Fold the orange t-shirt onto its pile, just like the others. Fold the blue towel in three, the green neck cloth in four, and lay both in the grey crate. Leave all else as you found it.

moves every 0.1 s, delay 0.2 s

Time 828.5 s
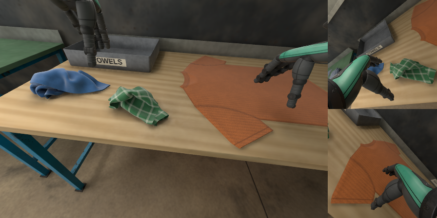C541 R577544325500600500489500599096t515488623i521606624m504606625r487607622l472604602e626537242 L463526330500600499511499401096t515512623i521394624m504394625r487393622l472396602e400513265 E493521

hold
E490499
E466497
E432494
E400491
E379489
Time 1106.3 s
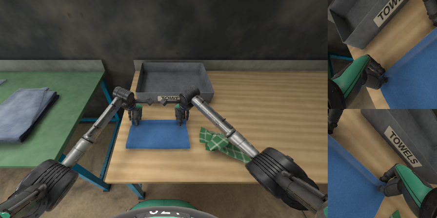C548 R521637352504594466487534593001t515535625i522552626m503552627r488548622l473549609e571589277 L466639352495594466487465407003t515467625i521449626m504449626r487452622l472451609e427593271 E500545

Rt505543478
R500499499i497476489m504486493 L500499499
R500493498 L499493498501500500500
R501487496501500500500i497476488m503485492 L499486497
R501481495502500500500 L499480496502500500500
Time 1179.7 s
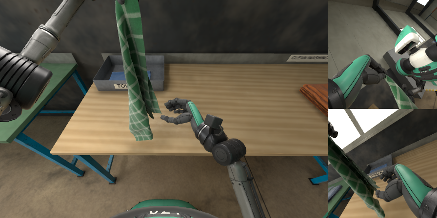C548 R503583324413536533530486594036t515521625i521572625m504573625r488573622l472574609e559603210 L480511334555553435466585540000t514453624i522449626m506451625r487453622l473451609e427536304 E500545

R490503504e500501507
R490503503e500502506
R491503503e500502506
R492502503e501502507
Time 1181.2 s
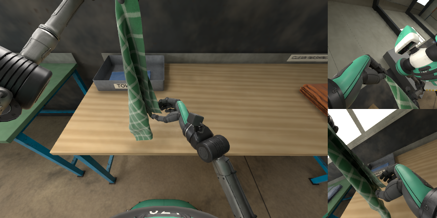C548 R495585327413535533530486594036t515521625i521572625m504573625r488573622l472574609e560605215 L480511334555553435466585540000t514453624i522449626m506451625r487453622l473451609e427536304 E500545

Rt500502500r500499500
Rt500506500i500495500m500495500r500494500l500495500
Rt500506500
Rt500506500i500495500m500495500r500494500l500495500
Rt500505500i500495500m500495500r500494500l501494500
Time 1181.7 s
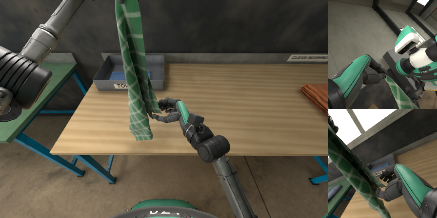C548 R495585327413535533530486594032t515524625i521571625m504571625r488571622l472573609e560605215 L480511334555553435466585540000t514453624i522449626m506451625r487453622l473451609e427536304 E500545

Rt500505500i500495500m500495500r500494500l501494500
Rt500505500i500495500m500495500r500494500l500494500
Rt500505500i500495500m500495500r500494500l500495500
Rt500505500i500495500m500495500r500494500l500494500
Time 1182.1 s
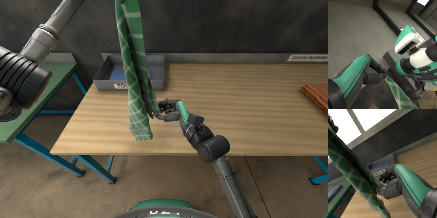C548 R495585327413535533530486594016t515532625i521563625m504563625r488562622l473564609e560605215 L480511334555553435466585540000t514453624i522449626m506451625r487453622l473451609e427536304 E500545

Rt500506500i500495500m500495500r500494500l500494500
Rt500506500i500495500m500495500r500494500l500494500
Rt500506500i500494500m500495500l500495500
Rt500506500i500494500m500495500r500496499l500495500
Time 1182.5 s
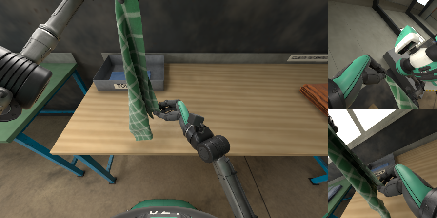C548 R495585327413535533530486594005t515537625i521557626m504558625r488555622l472558610e560605215 L480511334555553435466585540000t514453624i522449626m506451625r487453622l473451609e427536304 E500545

Rt500506499i500493499m500494500r500495499l500495500
Rt500507499i500492498m500494500
Rt500505498i500495498m500499499r500498500
Rt502522493i499486495m501494497
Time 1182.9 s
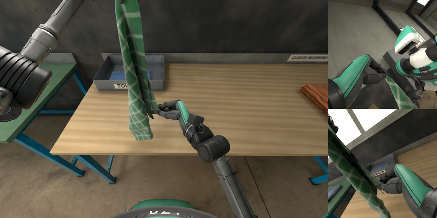C548 R495585327413535533530486594000t515540626i521553626m504551626r487548621l472550610e560605215 L480511334555553435466585540000t514453624i522449626m506451625r487453622l473451609e427536304 E500545

Rt504536484i497479491m501490495
Rt506543477i496474487m501487493
Ri495476488
Rt505541478
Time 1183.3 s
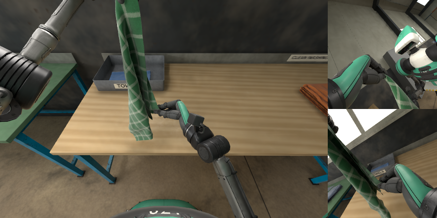C548 R495585327413535533530486594000t515544625i523551626m503549625r487547621l472549610e560605215 L480511334555553435466585540000t514453624i522449626m506451625r487453622l473451609e427536304 E500545

hold
hold
Rm496487493
hold
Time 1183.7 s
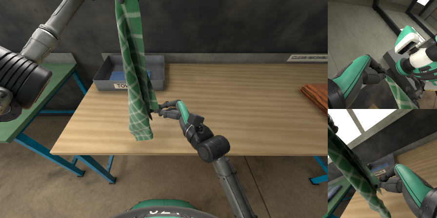C548 R495585327413536533530486594000t516544625i523551626m509551626r487547621l472549610e560605215 L480511334555553435466585540000t514453624i522449626m506451625r487453622l473451609e427536304 E500545

hold
hold
hold
hold
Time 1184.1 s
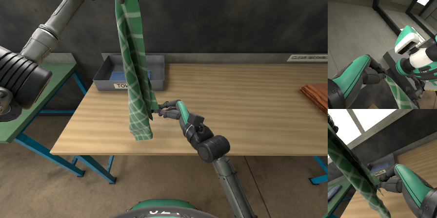C548 R495585327413535533530486594000t516544625i523551626m508551626r487547621l472549610e560605215 L480511334555553435466585540000t514453624i522449626m506451625r487453622l473451609e427536304 E500545

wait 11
R503498502500500499500e505500505 L500500504500499501500
R506497505500500498500e509501509 L499500508499497502500
R508496507500501497500e510501512 L498501510499495502500
R508496507499501496500e511501513 L497502511499493502500
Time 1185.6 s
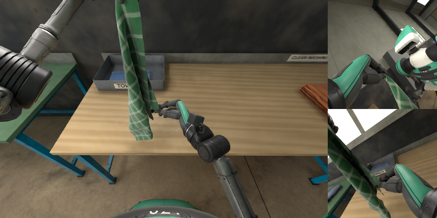C548 R496585327413536533530486594000t516544625i523551626m508551626r487547621l472549610e561605216 L480511334555553435465585540000t514453624i522449626m506451625r487453622l473451609e428536304 E500545

R508495507500501496500e512500514 L496502512499492503500
R509494507500501496500e513500515 L495502512499492503500
R511494508500501495500e516499517 L496502512500492503500e501500500
R512493509500501494500e514499517 L497502513499491504500e502502500
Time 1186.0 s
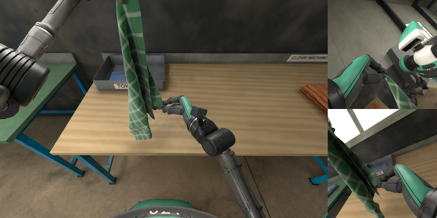C548 R499583330415540534530484594000t516544625i523551626m508551626r487547621l472549610e566605221 L479512339559554440459584535000t514453624i522448626m506451625r487453622l473451609e427534304 E500545

R513493510500501494500e509499516 L497503514499490504500e500502500
R513492509500501494500e507499515 L496504514499489504500e497502499
R512491509500501494500e507499516 L496504514499489504500
R513491509500502493500e507498516 L496504514499489504500
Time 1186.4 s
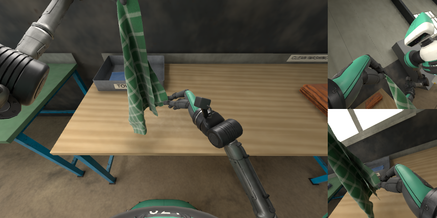C548 R505581335420548535530482594000t516544625i523552626m508551626r487547621l472549610e572605230 L477513346564557449449582527000t514452623i522448626m506451625r487453622l473451609e427534304 E500545

R515491509500502493500e507498516 L497504514499488504500
R515490509500502493500 L498505514499488504500
R515490509500501492500 L498506514498488504500
R516489508500501492500 L498505513498487505500
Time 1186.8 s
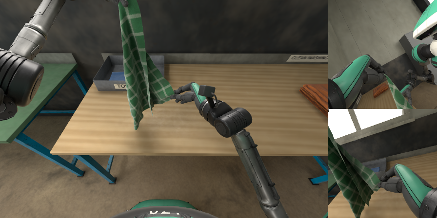C548 R511577339426556537530479593000t516545625i523552626m508551626r487547621l472549610e575604237 L476516353569560459440579515000t515452623i522448626m506451625r487453622l473451609e423535303 E500545

R516489508500502493500 L499505512499486505500
R516488508500502492500 L499506512499486505500
R516487507500501492500 L500506512499487505500
R517487506500501492500 L501507511498487504500
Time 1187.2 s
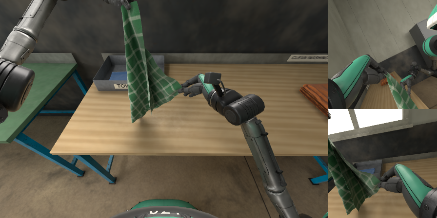C548 R518573342432563538530476592000t516545625i523552626m508551626r487547621l472549610e578602243 L476518359571564469434575503000t515452623i522448626m506451625r487453622l473451609e419537301 E500545

R517488506500502492500 L502508510498486504500
R516488506500502492500 L502507510499486505500
R517487505500502492500 L503507509499486505500e483503491
R517486504500502492500 L504507508499486505500
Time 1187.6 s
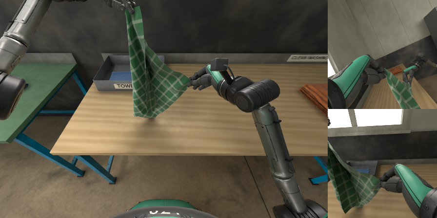C548 R525568345441570540529472592000t516545625i523552626m508551626r487547621l472549610e582599250 L476522364571568482430570487000t515452623i522448626m506451625r487453622l473451609e413540298 E500545

R517486504500502492500 L504507507498486505500
R517486503500501492500 L505507506498486504500
R517487502500501492500 L505508505499486504500
R516487502500502492500 L506509504499486505500
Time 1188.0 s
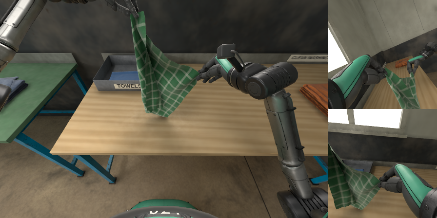C548 R533563347451577541528469591000t516545625i523552626m508551626r487547621l472549610e586595257 L478525368568574495428564471000t515452623i522448626m506451625r487453622l473451609e407541295 E500545

R516486502500502492500 L507508503499487505500
R516486501500501492500e512487510 L507508503499487505500
R515487500500501492500e512487508 L507508502498487504500
R515487500500502493500e510488508 L508508501498488504500
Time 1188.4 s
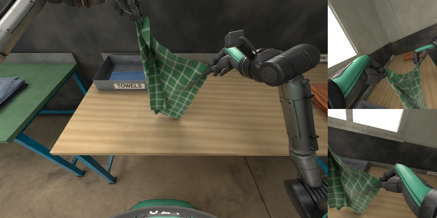C548 R540557348462582542526466590000t516545625i523552626m508551626r487547621l472549610e590590262 L480529371562578506432558456000t515452623i522448626m506451625r487453622l473451609e401542291 E500545

R515487499500502493500 L508508501499488504500
R514487499500501493500 L508508501499488504500
R513488499500501494500 L509507500499489504500
R513489498500501494500 L509507499499490504500
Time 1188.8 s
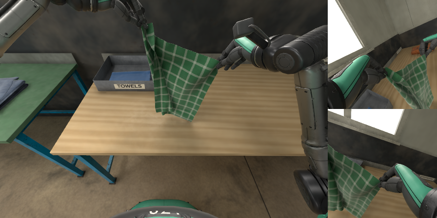C548 R547552348472586543524463590000t516545625i523552626m508551626r487547621l472549610e595585266 L483534372555582515438552442000t515452623i522448626m506451625r487453622l473451609e398540289 E500545

R512489498500501494500 L509507499499490504500
R511489498500501494500 L508507498499490504500
R511489498500501495500 L508507498499491504500
R510490497500501495500 L508507498499492503500e502491502
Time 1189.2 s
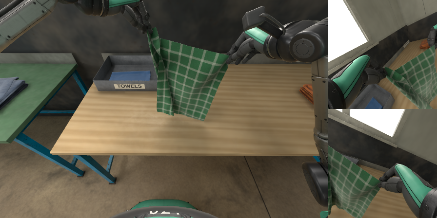C548 R553547347480588543522461589000t516545625i523552626m508551626r487547621l472549610e598581268 L487537372547586522445548432000t515452623i522448626m506451625r487453622l473451609e396537288 E500545

R509491497500501495500 L508506498499493503500
R508492498500501496500 L507505498499493503500
R507493498500501497500 L506505498499494502500
R506494498500501497500 L505503498499495502500
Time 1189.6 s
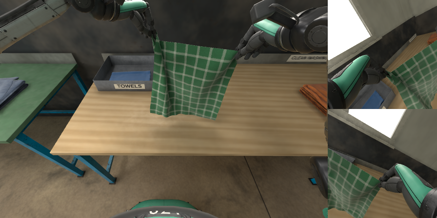C548 R558543346488589544520459589000t516545625i523552626m508551626r487547621l472549610e600577269 L490540372540588526451544425000t515452623i523448626m506451625r487453622l473451609e397534288 E500545

L503501499
R501499500 L501500499500499500500
hold
hold
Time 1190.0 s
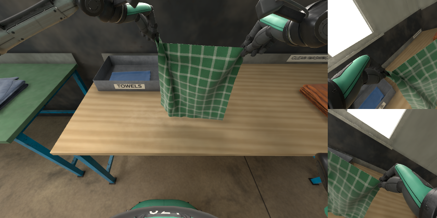C548 R560541346492589544520458589000t516545625i523552626m508551626r487547621l472549610e602575270 L492542371535589528456542421000t515452623i523448626m506451625r487453622l473451609e398533290 E500545

hold
hold
hold
hold
